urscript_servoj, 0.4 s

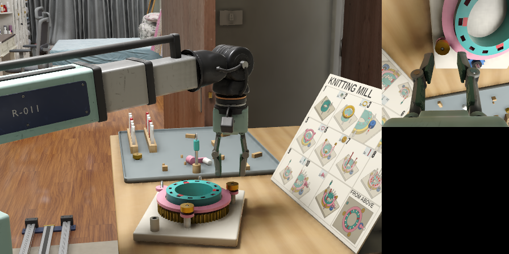R joints 15 95 83 83 0 -94 129, 652 -162 98, 0 1 -100, -58 81 0, 38. Torso joints 666. Base. Camera -260 -863 479, 72 65 -24, 66 -75 -1
servoj([0.2653, 1.6505, 0.083, 0.083, 0.0065, -1.6477, 2.2557])
rq_move(153)
set_torso([0.666])
set_base([0.000, 0.000, 0.0000])

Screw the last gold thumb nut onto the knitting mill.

servoj([0.1697, 1.6628, 0.085, 0.084, 0.0057, -1.6598, 2.0381])
rq_move(154)
set_base([0.000, 0.000, -0.0001])
